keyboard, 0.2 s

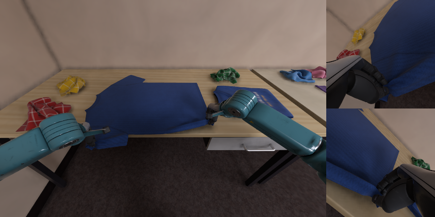R 224 428 410, 0 100 2, 0 -2 100, 0, tips 18 42 122, 22 58 125, 5 57 125. L -281 422 287, -1 100 1, 54 1 -84, 1, tips 16 -42 123, 22 -58 125, 4 -57 125. Base. Head 0 40. Camera 1240, 0 64 77, 100 0 0

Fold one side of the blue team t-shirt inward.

R> r2 w2 k1 x1 L> r10 w7 k1 e1 x1
